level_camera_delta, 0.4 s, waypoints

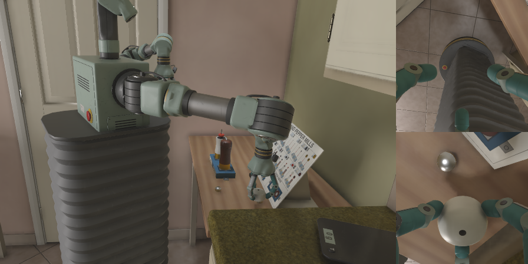R 240 532 885, 0 100 0, 27 0 -96, 48, tips 0 -31 146, 28 16 146, -28 16 146. L -153 279 1317, 0 100 0, 100 0 0, 65, tips 0 40 146, 35 -20 146, -35 -20 146. Base. Camera 605, 1 33 95, 100 -4 0

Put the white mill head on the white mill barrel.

R458413631500496499486t500512496i484491494m516491494 L500500501500500500501t500500500i500500500m499500500 B500500500
